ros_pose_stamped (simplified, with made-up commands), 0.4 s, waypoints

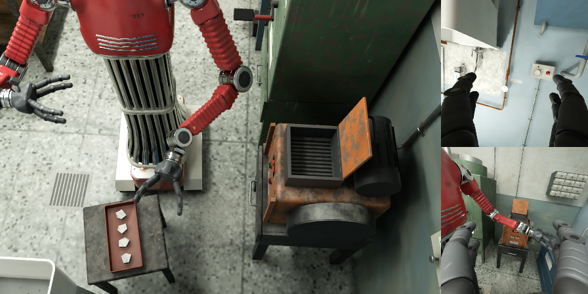R 383 -162 1208, -3 100 -7, 99 4 16, 126, tips 18 -74 147, 18 74 147, -18 74 147, -18 -74 147. L 663 117 997, 94 -29 -17, 26 95 -14, 126, tips 18 74 147, 18 -74 147, -18 -74 147, -18 74 147. Camera 1103 292 2332, -44 2 -90, 2 100 1
right_pose: {position: {x: 0.3834, y: -0.1623, z: 1.2082}, orientation: {x: -0.464, y: -0.565, z: -0.514, w: 0.448}}
right_gripper: {position: 0.1261}
right_thumb: {thumb_x: 0.0184, thumb_y: -0.0738, thumb_z: 0.1467}
right_index: {index_x: 0.0184, index_y: 0.0736, index_z: 0.1467}
right_middle: {middle_x: -0.0184, middle_y: 0.0736, middle_z: 0.1467}
right_ring: {ring_x: -0.0184, ring_y: -0.0737, ring_z: 0.1467}
left_pose: {position: {x: 0.6625, y: 0.1174, z: 0.9967}, orientation: {x: 0.058, y: 0.762, z: -0.139, w: 0.630}}
left_gripper: {position: 0.1261}
left_thumb: {thumb_x: 0.0184, thumb_y: 0.0740, thumb_z: 0.1467}
left_index: {index_x: 0.0184, index_y: -0.0736, index_z: 0.1470}
left_middle: {middle_x: -0.0184, middle_y: -0.0743, middle_z: 0.1465}
left_ring: {ring_x: -0.0184, ring_y: 0.0744, ring_z: 0.1468}

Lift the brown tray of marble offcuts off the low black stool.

right_pose: {position: {x: 0.3836, y: -0.1624, z: 1.2083}, orientation: {x: -0.464, y: -0.565, z: -0.514, w: 0.448}}
left_pose: {position: {x: 0.6559, y: 0.0178, z: 0.9553}, orientation: {x: 0.002, y: 0.930, z: -0.092, w: 0.357}}
left_thumb: {thumb_x: 0.0184, thumb_y: 0.0743, thumb_z: 0.1471}
left_index: {index_x: 0.0184, index_y: -0.0734, index_z: 0.1471}
left_middle: {middle_x: -0.0184, middle_y: -0.0741, middle_z: 0.1462}
left_ring: {ring_x: -0.0184, ring_y: 0.0743, ring_z: 0.1461}
